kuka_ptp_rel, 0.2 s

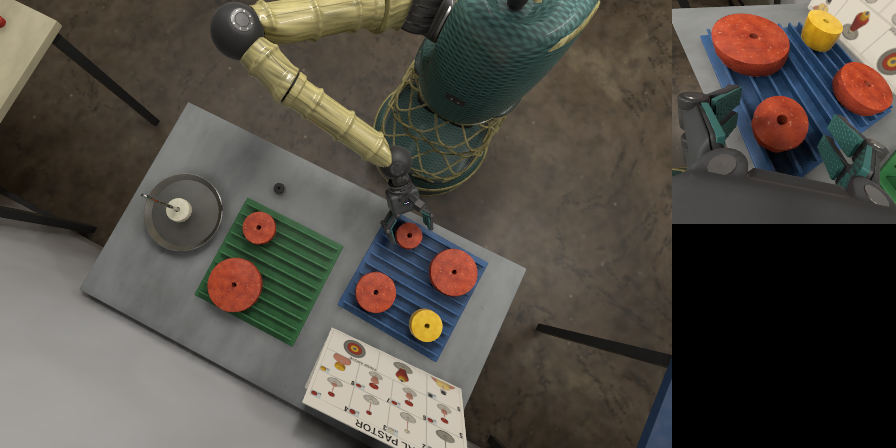R joints 117 35 60 135 42 39 78, 600 80 76, 48 59 -65, 77 -63 0, 105. Torso joints 467. Base. Camera 815 -28 1229, -11 -8 -99, -51 86 -1

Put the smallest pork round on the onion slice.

PTP_REL {A1 -1.56, A2 -0.84, A3 0.14, A4 -0.90, A5 -1.49, A6 0.32, A7 0.57}
